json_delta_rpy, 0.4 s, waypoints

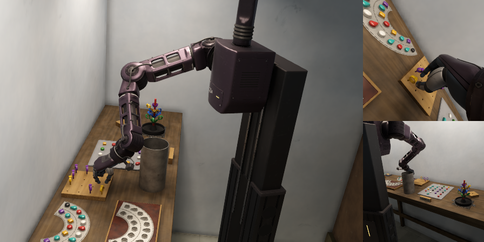R 491 -48 924, -4 -21 -98, 99 -17 0, 6, tips 12 26 104, 13 52 106, 5 37 63, -8 33 55, -18 33 50. Base. Camera 683 1199 1740, -32 -86 -41, -95 31 10

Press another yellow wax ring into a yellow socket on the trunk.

{"arm": {"position": {"x": 0.0, "y": 4.4, "z": -28.5}, "grip": 0.14, "thumb": {"thumb_x": 0.0, "thumb_y": -3.9, "thumb_z": 0.0}, "index": {"index_x": 0.0, "index_y": 3.9, "index_z": 0.0}, "middle": {"middle_x": -0.1, "middle_y": 0.1, "middle_z": -0.6}, "ring": {"ring_x": 0.0, "ring_y": -0.1, "ring_z": 0.0}, "little": {"little_x": 0.1, "little_y": 0.0, "little_z": -0.2}}, "base": {"forward": -0.2, "left": -0.1, "turn_left": 0.0}}
